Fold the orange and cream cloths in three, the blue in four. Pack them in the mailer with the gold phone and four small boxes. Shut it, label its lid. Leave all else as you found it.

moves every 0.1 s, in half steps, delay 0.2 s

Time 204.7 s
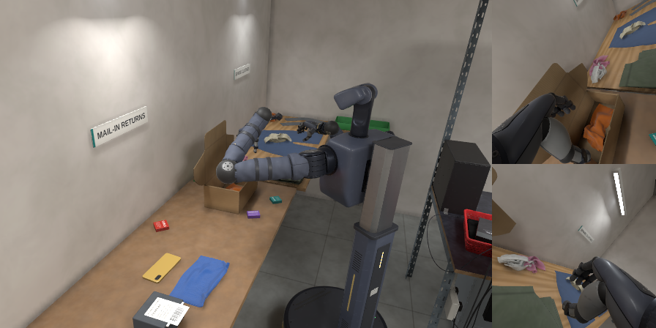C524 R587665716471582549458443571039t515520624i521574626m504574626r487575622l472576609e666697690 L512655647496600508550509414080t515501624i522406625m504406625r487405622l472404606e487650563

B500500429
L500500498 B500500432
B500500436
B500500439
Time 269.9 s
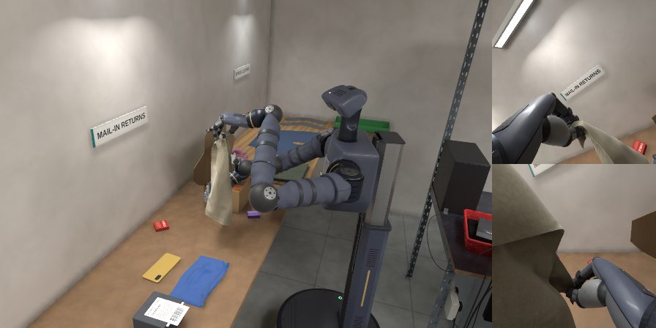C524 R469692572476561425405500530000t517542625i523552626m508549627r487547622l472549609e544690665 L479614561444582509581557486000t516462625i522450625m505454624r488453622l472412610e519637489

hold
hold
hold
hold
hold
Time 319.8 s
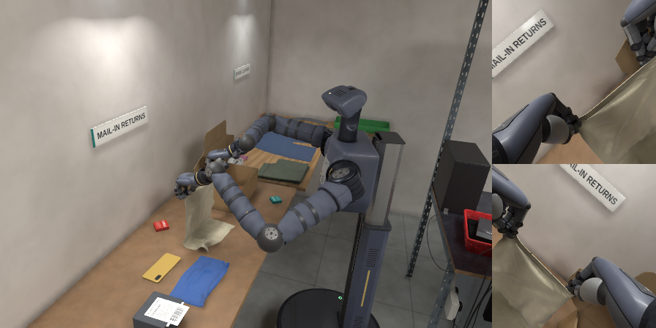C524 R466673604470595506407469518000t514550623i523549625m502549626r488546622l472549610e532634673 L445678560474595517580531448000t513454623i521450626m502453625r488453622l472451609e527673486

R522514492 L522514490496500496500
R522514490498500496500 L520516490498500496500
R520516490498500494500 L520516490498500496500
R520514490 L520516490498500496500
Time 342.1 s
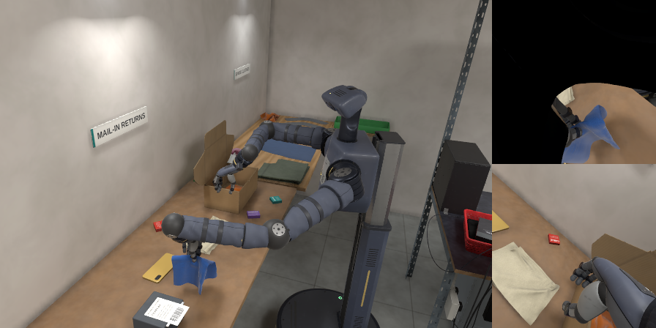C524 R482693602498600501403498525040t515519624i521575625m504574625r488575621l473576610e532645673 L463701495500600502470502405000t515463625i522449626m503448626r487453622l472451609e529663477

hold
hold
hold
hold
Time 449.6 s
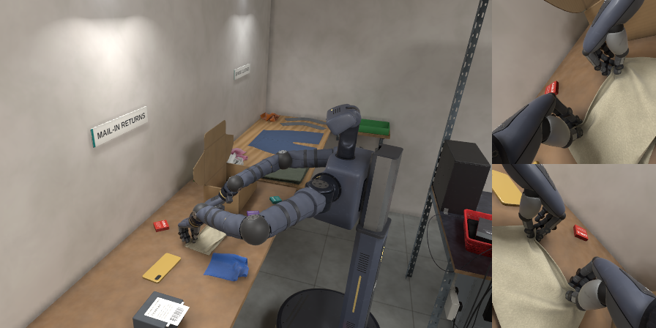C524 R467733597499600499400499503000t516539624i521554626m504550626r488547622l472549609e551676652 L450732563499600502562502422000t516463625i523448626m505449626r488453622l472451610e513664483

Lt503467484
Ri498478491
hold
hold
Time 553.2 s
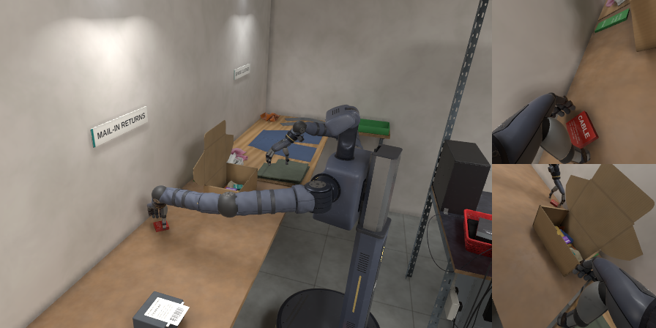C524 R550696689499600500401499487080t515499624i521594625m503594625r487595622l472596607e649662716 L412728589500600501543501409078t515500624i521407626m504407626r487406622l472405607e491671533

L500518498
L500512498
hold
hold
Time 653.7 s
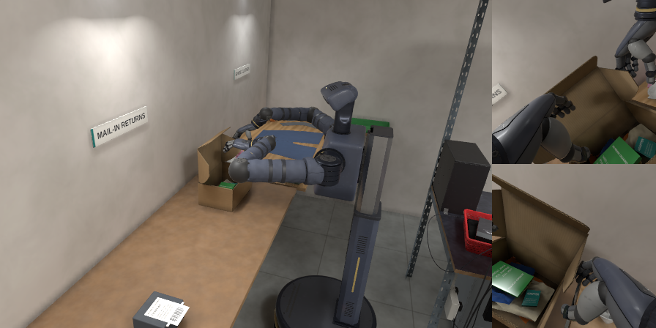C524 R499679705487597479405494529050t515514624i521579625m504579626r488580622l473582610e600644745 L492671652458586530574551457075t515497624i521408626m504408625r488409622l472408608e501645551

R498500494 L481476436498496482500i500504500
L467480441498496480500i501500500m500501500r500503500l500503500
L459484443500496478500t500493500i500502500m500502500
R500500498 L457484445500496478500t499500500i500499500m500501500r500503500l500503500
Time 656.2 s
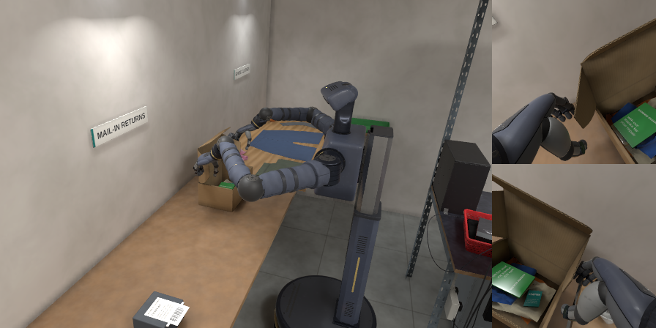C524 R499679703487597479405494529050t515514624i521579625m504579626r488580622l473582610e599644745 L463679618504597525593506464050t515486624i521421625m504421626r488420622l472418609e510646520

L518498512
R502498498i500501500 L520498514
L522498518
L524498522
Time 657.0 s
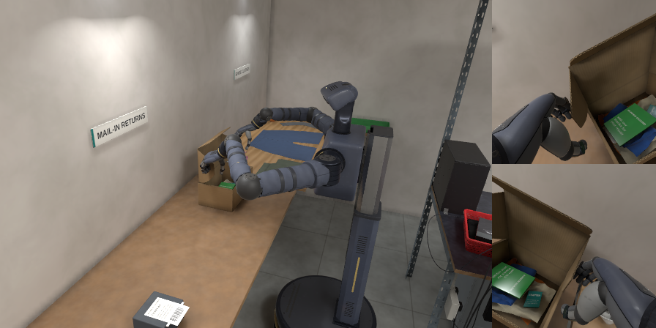C524 R499679702486597479405493530050t515514624i521580626m504579626r488580622l473582610e599644745 L471679624503597525593507464050t515486624i521420625m504421626r488420622l472418609e508646525

R496498486i501500500 L513500532
R496500486 L513500530
R504506488i501499500 L514506518498500500500
R514512490500498498500 L518514502498500498500e498494502
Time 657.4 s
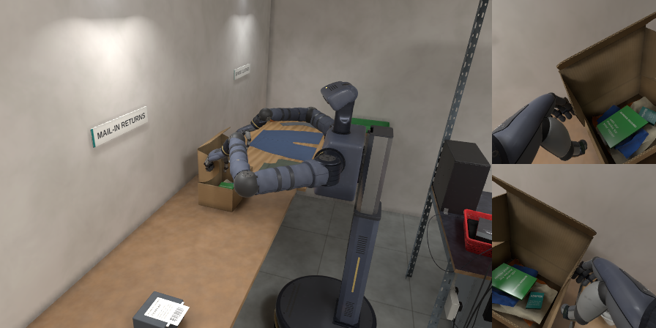C524 R498679700487597479405493530050t515514624i521580626m504579626r488580622l473582610e597644744 L474679631503597525593507464050t515486624i521421625m504421626r488420622l472418609e505647530

R520516492498498496500e510498504 L522518494e502500492
R520520492498500496500 L522520492500502496500
R520522492500500496500 L520524492498502496500
R520526494500498496500 L518526494498502496500i501501500
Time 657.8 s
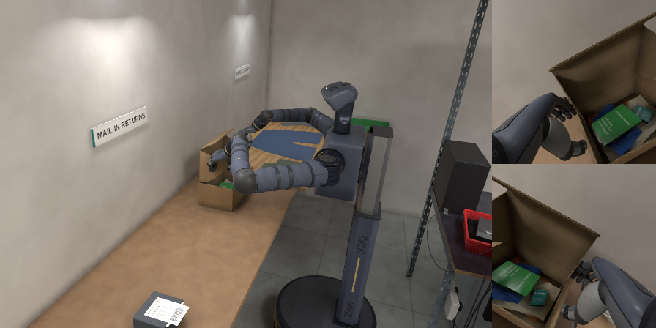C524 R501682698488597478404495529050t515514624i521579626m504579626r488580622l473582610e599644745 L478682631504597524593505464050t515486624i521420625m504421626r488420622l472418609e506647530

R518524494498498496500 L516524494498500496500
R514522494498498496500i500500499 L516524494498500496500
R508514496 L510514496
Ri499500500
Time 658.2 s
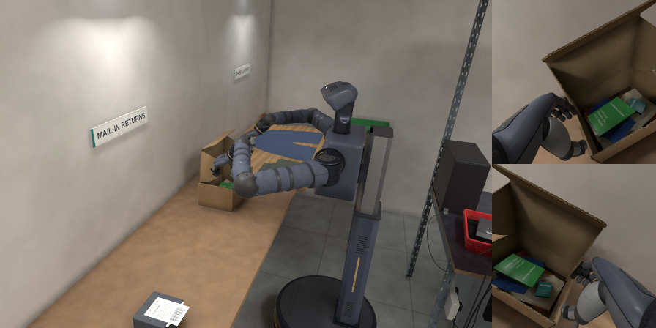C524 R505687697491597477404498528050t515514624i522579626m504579626r488580622l473582610e601646745 L482687630507597523593502463050t515486624i521421625m504421626r488420622l472418609e506649529

L500500500
hold
hold
R504490512498500500500t500499500i500502500m500502500r500502500l500501500 L492492490504502500500t500501500i499498500m500498500r500499500l500499500
R508482524494500502500t500497500i501504500m500503500r500503500l500503500 L486482478508502498500t500503500i499496500m500497500r500497500l500497500
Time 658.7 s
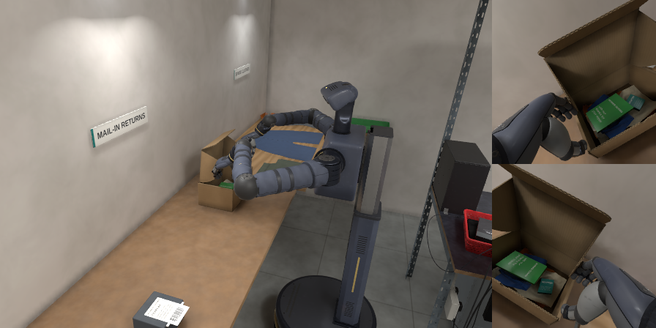C524 R505688696492597477404498528050t515514624i520579625m504579626r488580622l473582610e601646745 L483688630507597522593501463050t515486624i522421625m504421626r488420622l472418609e506650528

R511478528492498504500 L483478472512502498500
R509480530492498506500t500496500i501504500m500504500r500503500l500503500 L483480472512502498500t500504500i500495500m500497500r500497500l500497500
R503482538490496504500t500497500i501504500r500503500l500502500 L475482470512504496500t500503500i500495500m500497500r500497500l500498500
R497484546488494502500t500496500i500505500m500504500r500504500l500503500 L467482467512506496500t500504500i500494500m500496500r500497500l500497500
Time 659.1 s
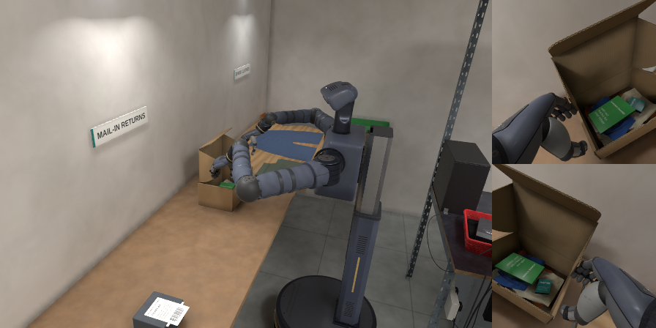C524 R507685700490596473404498528055t515512624i521582625m504581625r488582622l473585610e606646746 L480685626509596527592502462055t515488624i520418625m504418626r488418622l472415609e509649523

R495484550486494502500i500506500m500503500r500504500 L463484465512508496500t500504500m500496500r500496500l501499500
R493484550486492504500t500496500i500505500m500504500r500504500l500503499 L461484467512508494500t500504500m500496500r500496500l500497499
R479486546484490504500t500496500i500503500m500504500r500503500l500503499 L456488477514508492500t500504500m500496500r500496500l500497499
R465492541480490502500t500496500m500504500r500504500l500504499 L448492489516510490500t500504500i501498500m500496500r500496500l500498500e500502500
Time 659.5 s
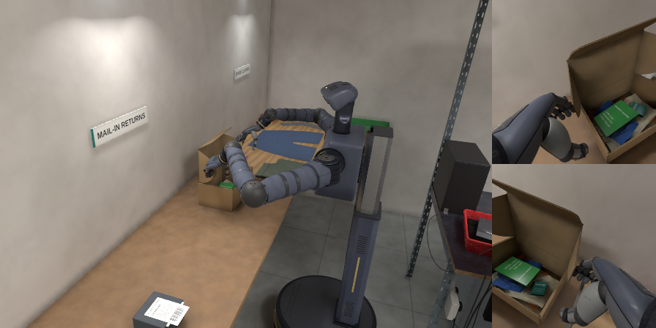C524 R506681711489592464403498524064t515508624i521589625m504586625r488587622l473589609e613646747 L473681619514592536591503458065t515492624i520412625m504414626r488414622l472412609e514650514

R457494539480490500500t500496500i500501500m500503500l499505498e464504495 L442496495518512490500t500504500i501497500m500497500r500497500l501499500e496504506
R457494539480490500500t500496500i500503500m500504500r500504500l499504498e458506493 L440494497518512490500t500504500i500496500m500496500r500496500l501497499
R459492537480488502500t500496500r500503500l500503499e456508491 L442494495516510490500t500503500i500497500l500496498
R461496533480488502500t500496500i500503500m500504500r500504500l500504499 L446492499516510490500t500504500i500496500m500496500r500496500l499494498
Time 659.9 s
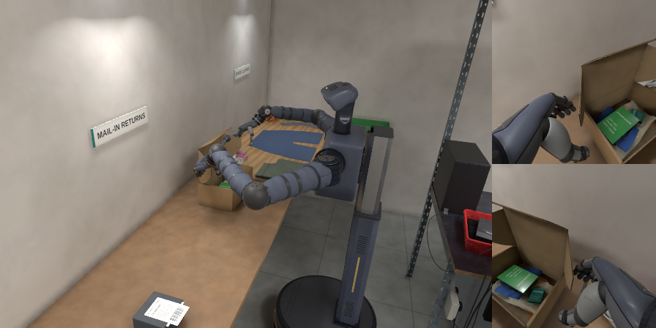C524 R500679718491587452401499517071t515504624i521590625m504590625r488591622l473592608e608648746 L464679617522587544588502452072t515496625i521410625m504410626r488409622l472409609e514651514

R456496517484490502500i500502500 L454496515516510490500l499495498
R450498501484492502500t500497500i500503500m500504500r500504500l500502499 L463498531514510492500t500504500i500497500m500496500r500496500l499494498
R448500493486494500500 L467500539512510492500i500498500
R450500491486494500500t500497500i500504500m500503500r500503500l499504498 L467498539512510492500t500503500i500497500m500497500r500497500l500496498
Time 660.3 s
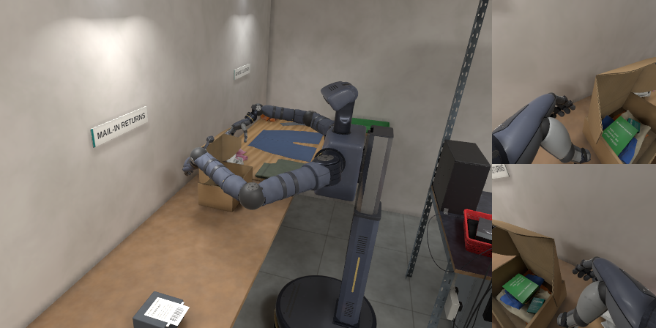C524 R490677724494578438400499508080t515499624i521594625m504594626r487595622l473595607e593651743 L452677619534578553583501444081t515501624i521405625m504405626r488405622l473406607e509655524

R452498491486492502500m500502500 L467500539512510492500r500498500
R456498493486494502500 L471500537512508492500
R472500495492496500500 L482500524
L494500508502502498500
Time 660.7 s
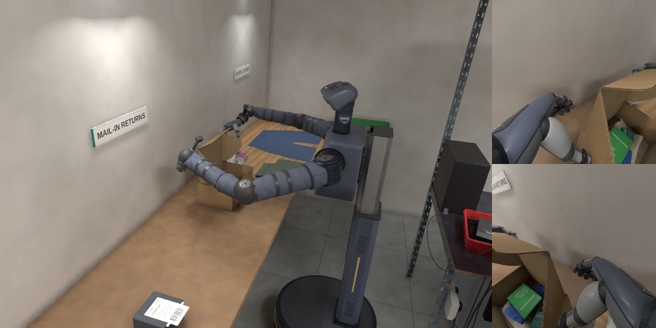C524 R480677722497572430400499503087t515496624i521598625m504598626r487598622l473596606e582653738 L445677626542571556579501439087t515504624i521402625m504402626r487402622l472402605e505657534

hold
hold
R500500500
hold
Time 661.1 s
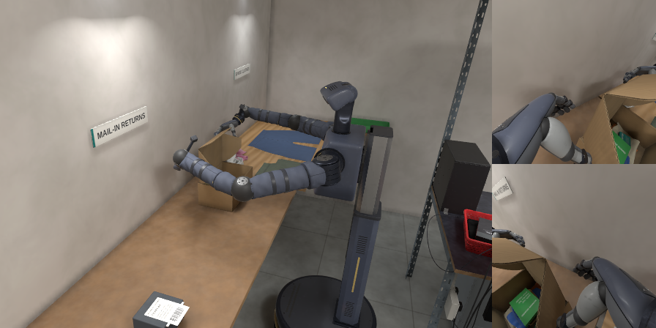C524 R477677721499569428400499501088t515496624i521599625m504598626r487598622l473596606e577653735 L443677629546568557577501437088t515505624i521402625m504402626r487401622l472401605e503658540

R496502500
L500500498
L500500500
hold
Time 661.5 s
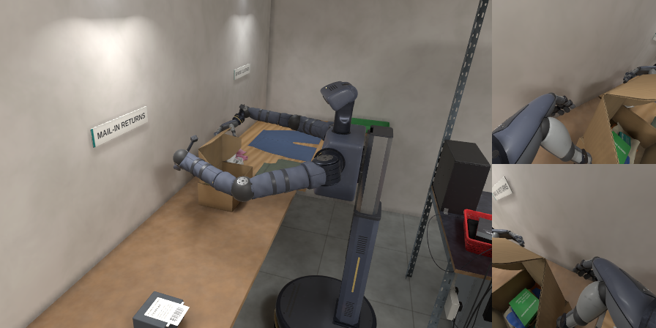C524 R476677721498569428400499501088t515496624i521599625m504598626r487598622l473596606e577653734 L443677629546568557577501437088t515505624i521402625m504402626r487401622l472401605e503658540

R500500500 L500500500
hold
R502500494 L506500502
R506500484498500500500 L516500508500498502500
R510500476 L522500512
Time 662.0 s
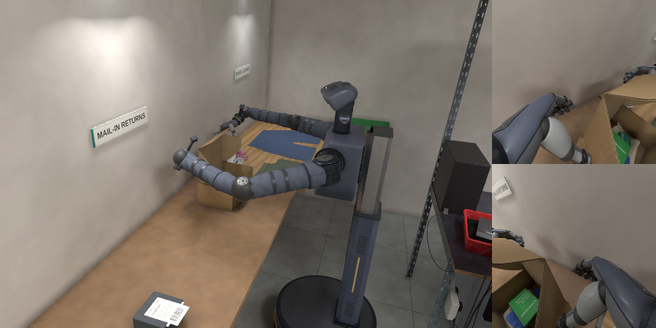C524 R476677721498569428400499501088t515496624i521599625m504598626r487598622l473596606e577653735 L443677629546568557577501437088t515505624i521402625m504402626r487401622l472401605e503658540

R513498474 L526498511
R511498472 L526498513
R509500468 L526498519e502494490
R505500464 L526500523
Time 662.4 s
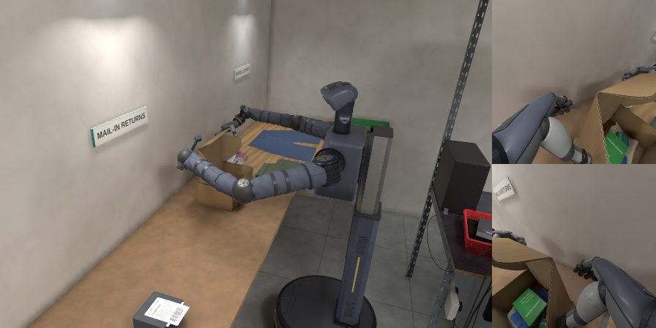C524 R478677716498569427400499501088t514496624i521599625m504598626r487598622l473596606e581654737 L448677632545569557578502437088t515505624i521402625m504402626r487401622l472401605e504659537

R501500464e510498504 L525498528
R499500464t501500500e504496502 L523500528
R495500466e500496500 L519500528t501500500
R493500468t502500500 L515500528
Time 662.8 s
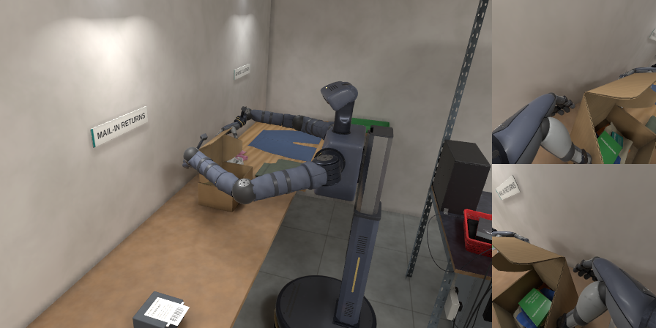C524 R479677709498569427400499501088t514495624i521599625m504598626r487598622l473596606e583654738 L453677637545569557578502437088t514505624i521402625m504402626r487401622l472401605e504658536

R491498472t502500500 L511500528
R498500478500500502500 L514500520502500502500
R512502482500502504500 L522502506502500504500
R526506485502502510500 L528506493502500510500t502499500
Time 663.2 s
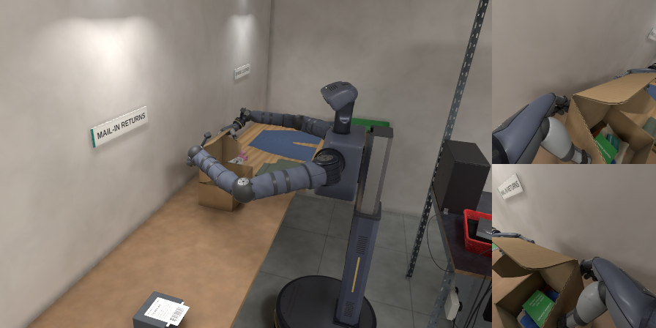C524 R478677703499569427400499501088t514495624i521599625m504598626r487598622l473596606e582654737 L456677642545569557578502437089t514506624i521402625m504402626r487401622l472401605e504658538

R532510485506500518500 L532510489506500516500t502499500
R532516487508500522500t503500501 L532516489508500522500t502499500
R530520489508500524500 L530520489508500522500
R530522489508500522500 L530522489508500522500
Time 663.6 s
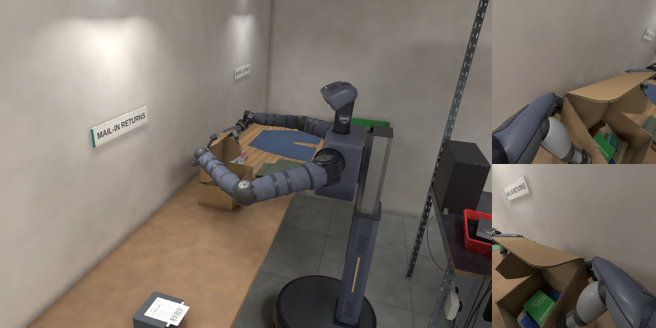C524 R482678700493570429400491502088t515495624i521599625m504598626r487598622l473597606e588656740 L461678642540570559577509437088t515505624i521402625m504402626r487401622l472401605e506660533

R528524489508500522500t501501500 L528524491508500522500
R522518492504500518500t500502501i500497501r500495500l500498501 L522520494506500518500
R510510496502500508500t499507501i499494501m500498500
Rt500512502i499492502m500497500 L502504500t501501500i499502500
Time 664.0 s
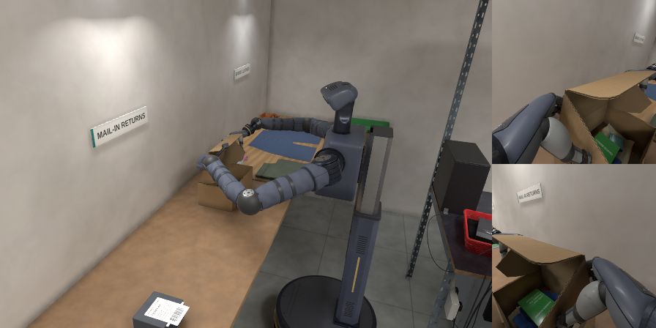C524 R488684697479572434404473500089t516495625i521600625m504598626r487598622l472597606e600661743 L467683640526572564574528439088t515504624i521400625m504402626r487401622l472401605e511664523

Ri499492501m500497500 L500502500i499503501
Rt500509501
Rt500504500l500499500
Rt501502500i500495501r500499500 Li500503500
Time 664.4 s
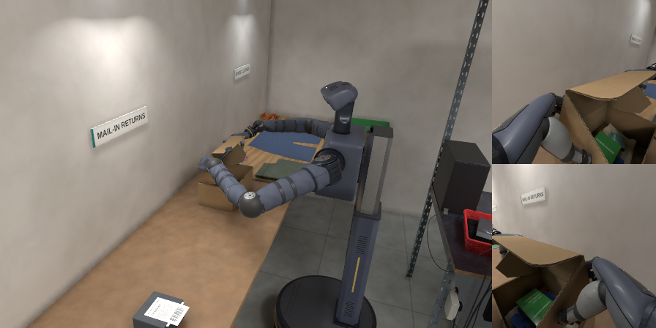C524 R488684697478572434404471500078t515503626i521597626m504596626r487594622l473595607e600661743 L468684640525572565573530439089t516505624i521401625m504402626r487401622l472401605e511665523

Rt501498500i500496501 Lt500500501
Rt501496499i500497500
R502500498t501496499i499498500m500501500r500499500
Rt501496499l500500501 Lt501500500i500503501l500497499
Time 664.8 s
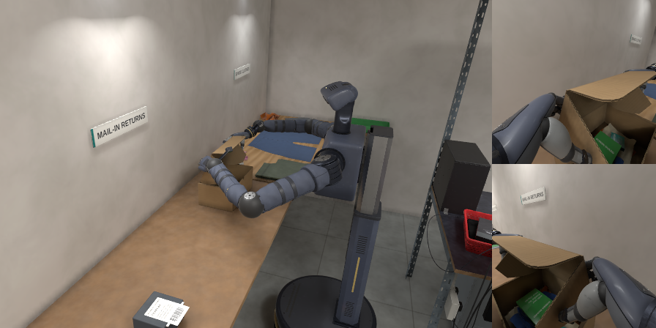C524 R488684697478572434404471500077t514504626i521597626m504595626r488593622l473594607e600661743 L468684640525572565573530439089t515505624i521401625m504402626r487401622l472401605e511665523

Rr500499500l500499501 Lt500497501i500504501m500501500r500506500l500503502
Rt501497500i500499500 Lt500492501i500506501m500502500l500506503
Lt500489502i500507501m500503500
hold
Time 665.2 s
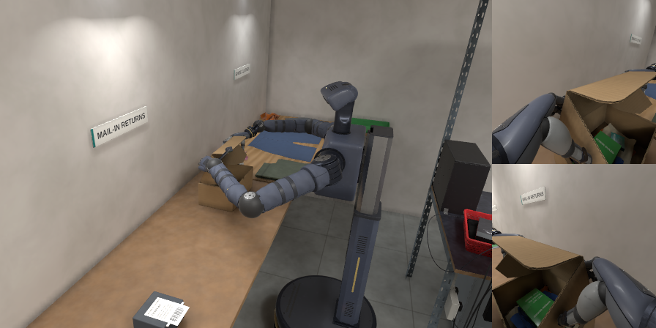C524 R489684697478572434404471500082t514499625i521597625m504596626r488592622l473594607e600661743 L468684640525572565573529439089t515506625i521402625m504402626r487402622l472400605e511665523

Lr500501500
Rt501499500 Lt501498500r500501500l500501500
Lt501501500i500504501
Lt501502499i500503500m500499500
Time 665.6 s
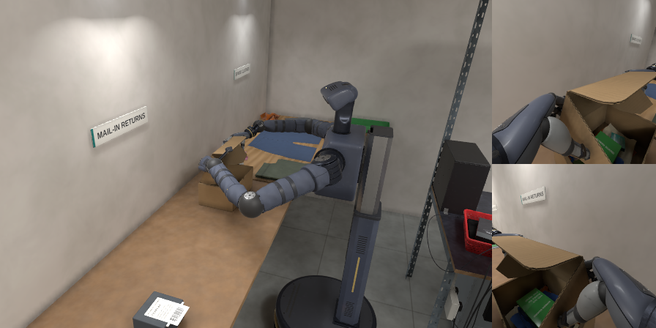C524 R489684697478572434404471500084t514497625i521597625m504596626r488592622l473593608e600661743 L468684640525572565574529439078t514497626i521404626m504405626r488407622l472406608e511665523

Lt501503499
Rt501501500 Lt501503499i500502500
Lt501503499r500501500
Lt501503500
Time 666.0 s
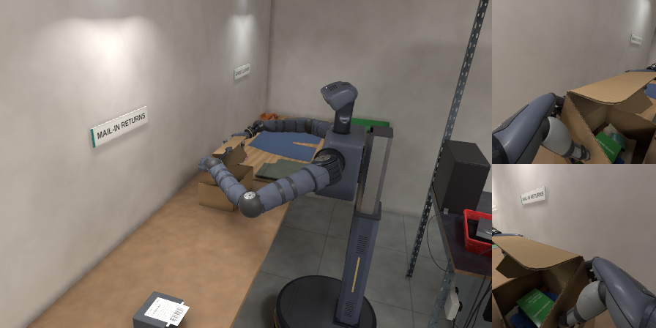C524 R489684697478572434404471500085t514496625i521597625m504596626r488592622l473593608e600661743 L468684640525572565573529439080t514499626i521404625m504404626r488408622l472407608e511665523

Lt501503500
Li500502500
Rt501500500 Lm500499500
R508508498502500506500 L508508498502500506500t501501500i500501500
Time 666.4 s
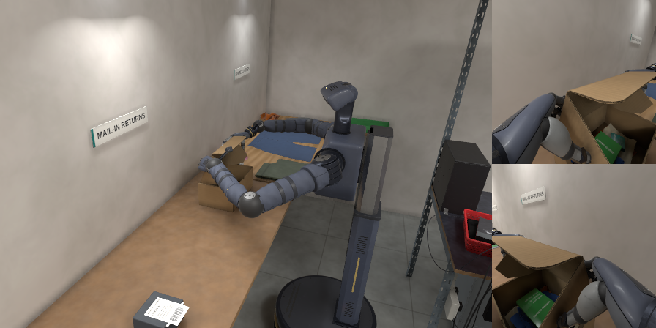C524 R489684697478572434404471500085t514496625i521597625m504596626r488592622l473593608e600661743 L468684640525572565573529439085t514504625i521404625m504404626r488409622l472407607e511665523

R516520494504500514500 L516518496506500514500e512504480
R520526494506500520500 L520524494506500518500
R520524496508500520500 L520524492506500520500t501499500i500502501
R518526498508500520500 L516526492506500520500t501497500i500503501m500501500
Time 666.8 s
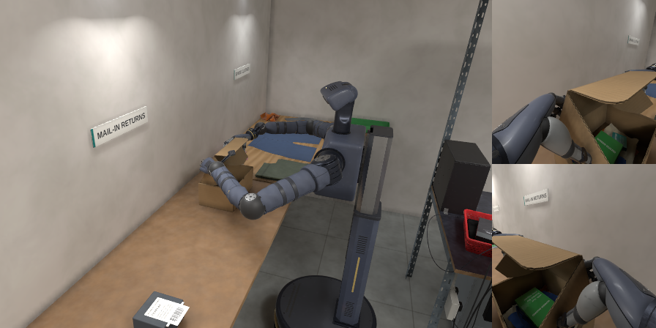C524 R491687696472572436407463499086t514496625i521597625m504596626r488592622l473593608e604663744 L470687639519572567571538440087t514505625i521403625m504403626r488409622l472407607e513665520

R516526500506500518500t501500500r500501500 L514526492506500518500i499504501
R514508520504500512500t501499500i500500501m500501500r500502500l500501499e526510501 L510520494504500512500t501497501
R515482544m500502500r500504500l499504498 Lt501499500
R515460540506504492500t501499500i500502500m500503500r500507500l499507497 Lt501500500i500503500r500501500
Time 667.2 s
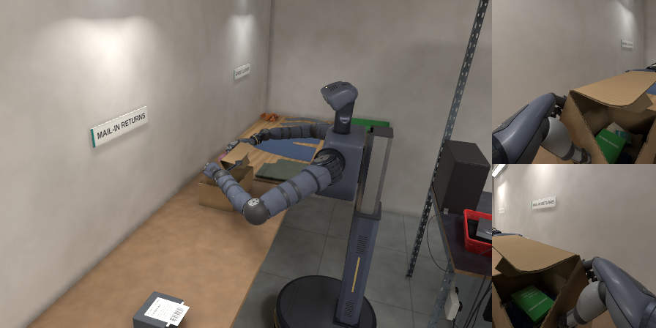C524 R494691698463571440413451497087t514495625i521597625m504597625r488593622l473593608e610668744 L473692637509571570565549442085t514503625i521403625m504403626r488408622l472407607e516668517

R514452516512508482500t501501500i500500499m500501500r500504500l499507497
R514448502516510476500t501504501i500499500m500499500
R514448498515510474500t500501500i500499500m500499500r500499500l500501500 Lt500501500
R514448500515512474500t500502500i500498500r500498500l500499501
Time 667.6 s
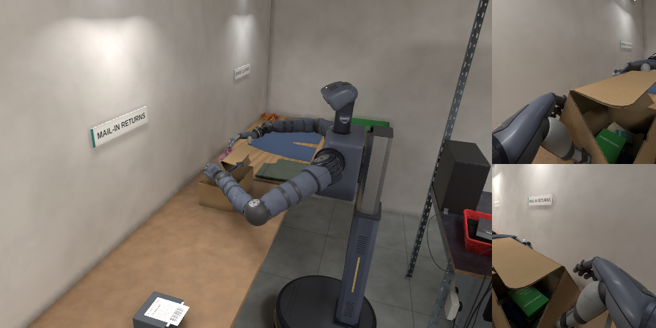C524 R497683703467577446409459497088t515495625i521598625m504599626r488599622l472598606e613660746 L473692637509571570565550442086t515503625i522403625m504404626r488407621l472407607e516669516

R514450500515512474500t500498499i500499500m500499500r500499500l500501500 Lm500500499
R506460484518512476500t500499500r500498500l500498501
R495472464518512480500t500505501i500497501m500497500r500497500l500497501e456466495 Lt501501500
R489476456516514484500t500502500i500499500m500501500l500497501e448464489 Lm500500501
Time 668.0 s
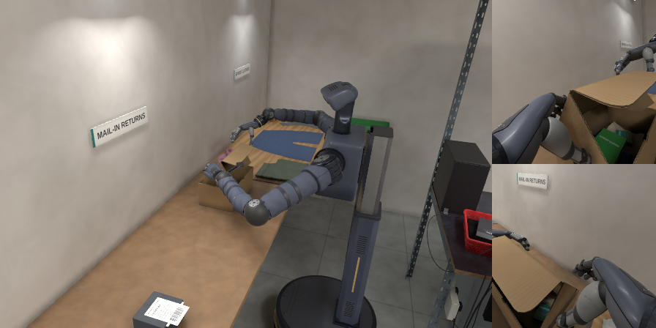C524 R501672702480589460402480502086t515496625i521596625m504597625r488597622l472598606e609648747 L473692637509571570565550442087t514504625i522402625m504403625r488407621l472407607e516669516

R487478454516514484500t500504500i500498500m500499500r500497500l500498501 Li499502501
R487478454518514484500t500497499i500501499m500499500r500499500
R487478454518514484500t500499500i500501500m500499500r500498500l500498501 Li499503501r500501500
R489480454516514484500t500504500i500498500m500498500 Lt501497501i500505501m500501500
